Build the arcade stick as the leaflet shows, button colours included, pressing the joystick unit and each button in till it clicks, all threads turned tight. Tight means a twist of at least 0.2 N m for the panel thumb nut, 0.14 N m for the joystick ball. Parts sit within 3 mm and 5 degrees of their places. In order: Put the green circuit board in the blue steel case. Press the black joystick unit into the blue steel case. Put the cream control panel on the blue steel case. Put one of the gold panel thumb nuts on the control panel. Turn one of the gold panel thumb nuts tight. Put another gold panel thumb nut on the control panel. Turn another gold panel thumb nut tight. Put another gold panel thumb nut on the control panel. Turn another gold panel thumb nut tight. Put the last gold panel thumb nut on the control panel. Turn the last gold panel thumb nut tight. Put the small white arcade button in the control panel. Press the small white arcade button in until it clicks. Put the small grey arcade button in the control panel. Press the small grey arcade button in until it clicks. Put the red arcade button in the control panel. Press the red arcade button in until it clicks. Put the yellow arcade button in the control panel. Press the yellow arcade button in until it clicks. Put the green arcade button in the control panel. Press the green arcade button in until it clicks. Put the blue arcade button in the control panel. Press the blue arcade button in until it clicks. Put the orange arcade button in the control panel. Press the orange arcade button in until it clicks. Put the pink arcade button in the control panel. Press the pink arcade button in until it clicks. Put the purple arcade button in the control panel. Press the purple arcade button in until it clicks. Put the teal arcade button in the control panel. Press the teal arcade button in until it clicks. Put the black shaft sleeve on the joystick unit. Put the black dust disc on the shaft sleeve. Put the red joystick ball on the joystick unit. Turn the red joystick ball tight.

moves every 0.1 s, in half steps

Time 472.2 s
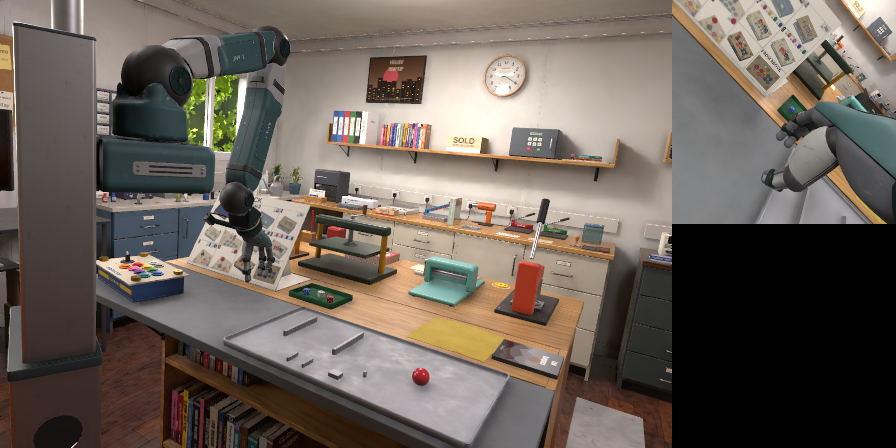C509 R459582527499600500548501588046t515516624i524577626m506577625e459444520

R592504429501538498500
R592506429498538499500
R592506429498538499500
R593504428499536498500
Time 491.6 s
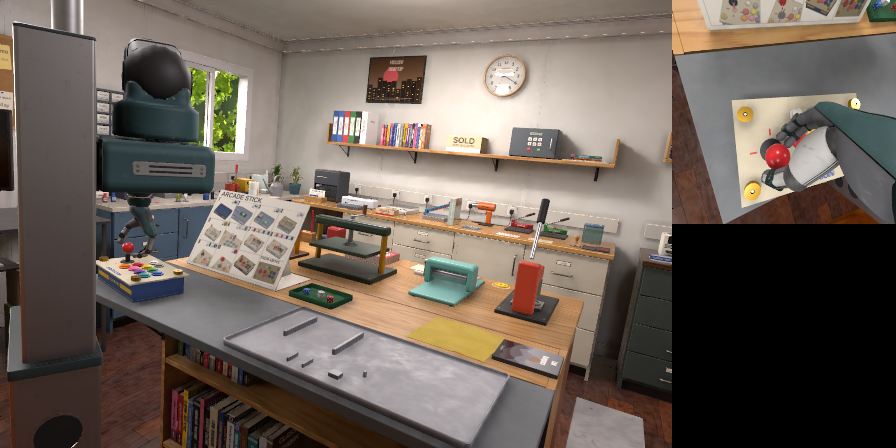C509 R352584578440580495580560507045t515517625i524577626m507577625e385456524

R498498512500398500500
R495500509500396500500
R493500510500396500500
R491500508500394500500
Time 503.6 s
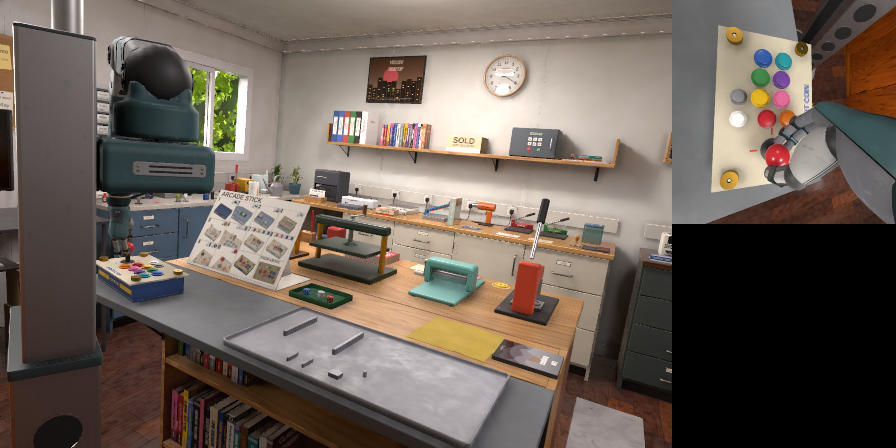C509 R351585577496580560505560420028t515523624i524566625m507567625e378457521

R492500500500570500500t501513498i499494499m499494498
R489500501500592500500i499493498m499493497
R488500505500600500500t502512498m500493498
R489500507500604500500
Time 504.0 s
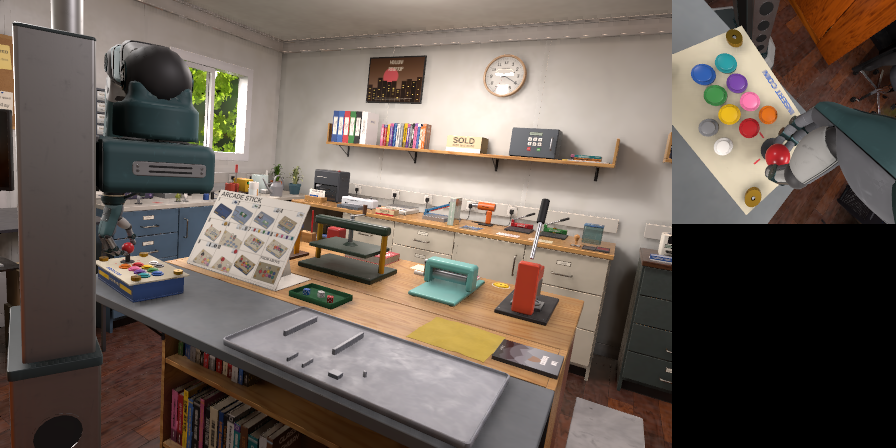C509 R350585577530580552461560431027t514524624i524566625m506566625e376461520

R491500510502606501500
R493500510502608501500
R496500513500608500500
R498500514500610500500
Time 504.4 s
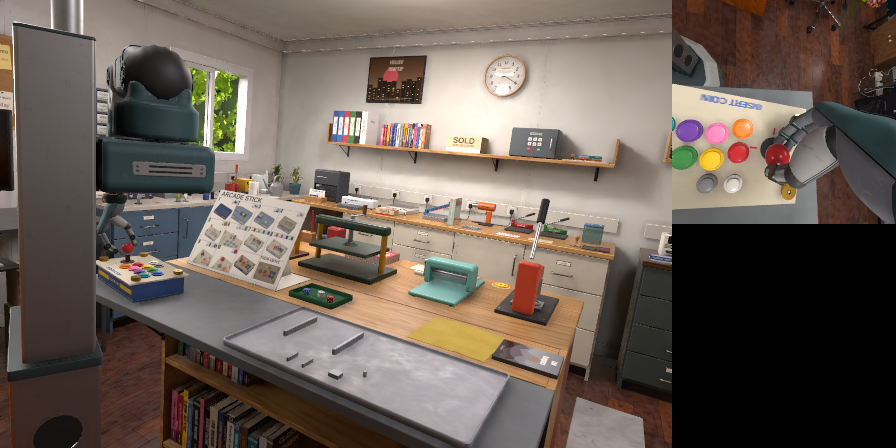C509 R349585578560580508421560488027t515524624i524566625m506566625e376469522

R502500513502610501500
R504500514502612501500
R507500512500612500500
R509500511500612500500
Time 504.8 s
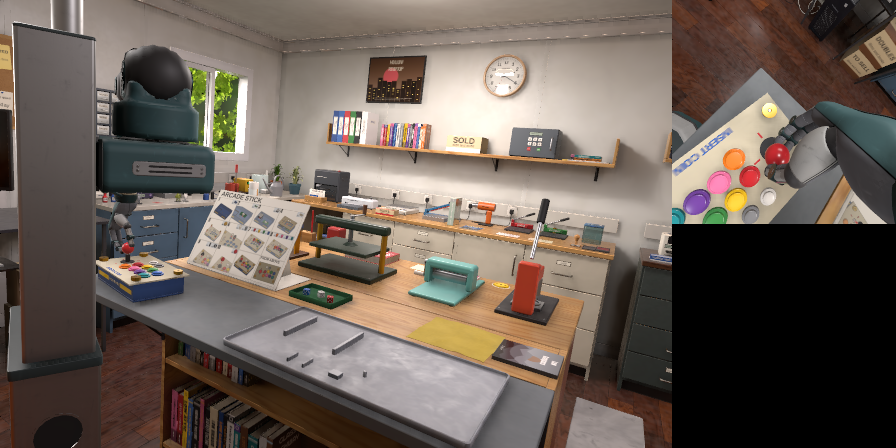C509 R350585579547580461439561551027t515524624i524566625m506566625e380473524

R512500508502612501500
R513500506502612501500
R513500504500612500500
R515500500500610500500
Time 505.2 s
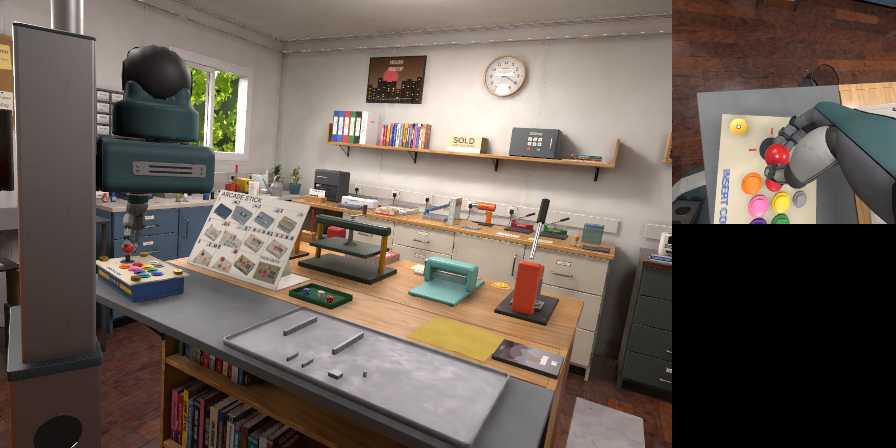C509 R350585579503580440497560580027t515524624i524566625m506566625e384470526

R515500498500608500500
R514500496500608500500
R512500493500608500500
R511500491500606500500
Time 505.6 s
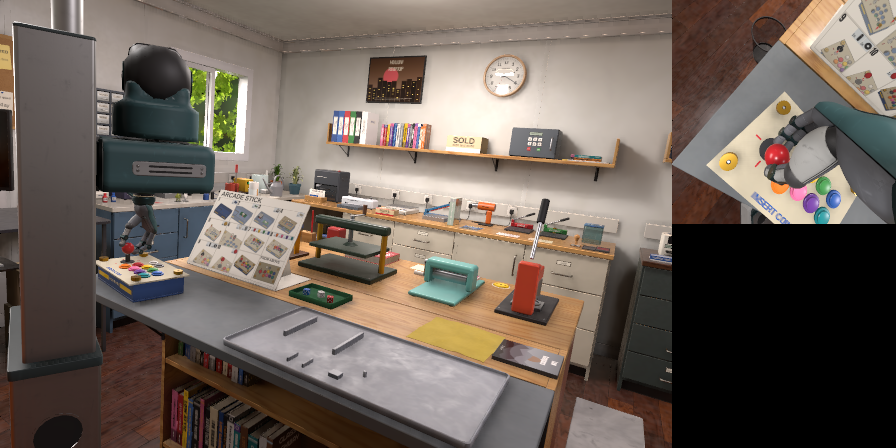C509 R351585579458580457555560558027t515524624i524566625m506566625e386463526

R507500490500604500500
R506500487500602500500
R504500487500600500500
R502500488500600500500
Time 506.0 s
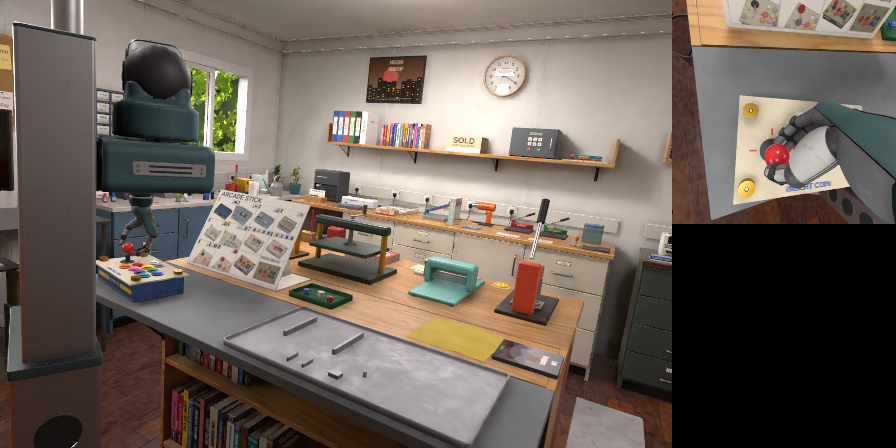C509 R352585578440580492579560511027t515524624i524566625m506566625e385457525

R500500487500600500500
R497500489498594499500
R497500491498578499500
R498500493500558500500t501510498i499495499m500496499
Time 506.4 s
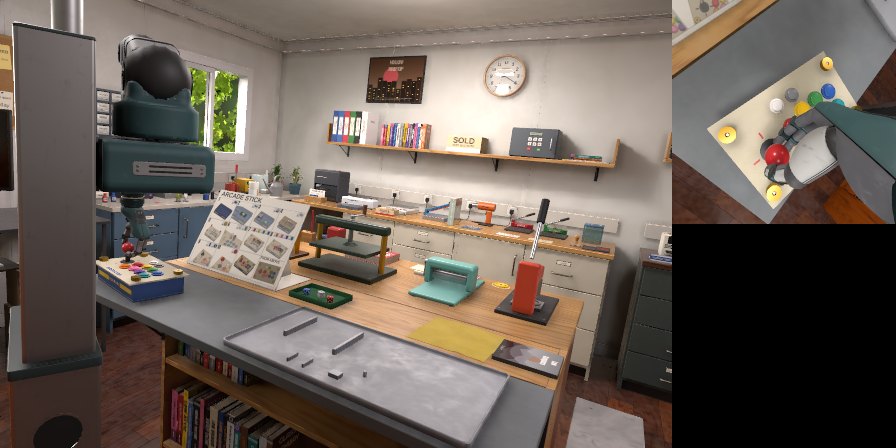C509 R352585577450580534566561456027t515524624i524566625m506566625e382455523

R499500498500530500500t500503500i500498500m500499500
Rt500499500i500501500m500501500
Rt500497500i500503500m500503500
R500500500t501495500i500505500m500505500
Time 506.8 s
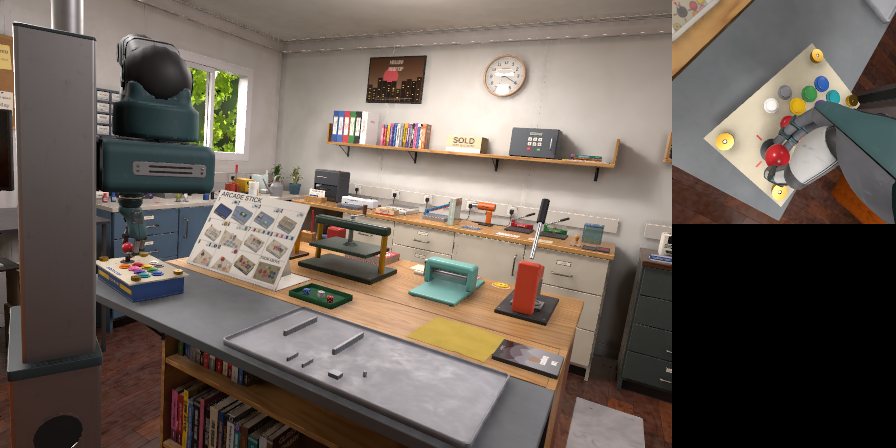C509 R352585577453580538562561450032t514521624i524568625m506568625e382455522

Rt501492500i500510500m500511500
Rt500496500i500508500m500508500
Rt500498500
hold
Rt500501500
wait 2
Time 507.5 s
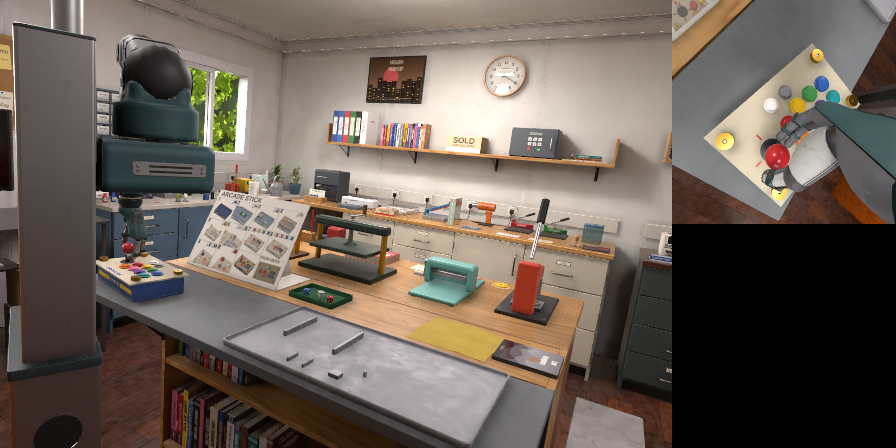C509 R352585577453580538562561450045t515517625i524577625m507577626e382455522

R500498500500498500500
R502500501500480500500
R503500503500458500500
R506500508500432500500
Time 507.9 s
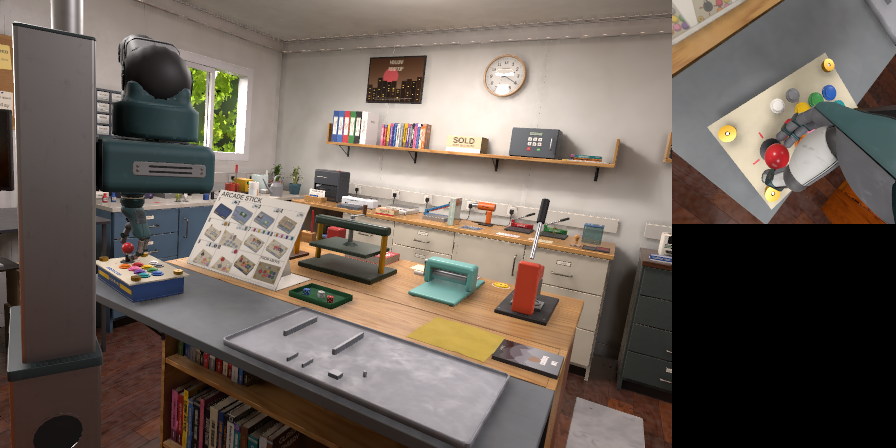C509 R352585578446580527572560465045t515517625i524577625m507577626e383455523

R505500512500412500500
R503500511500402500500
R498498512500400500500
R497500511500398500500
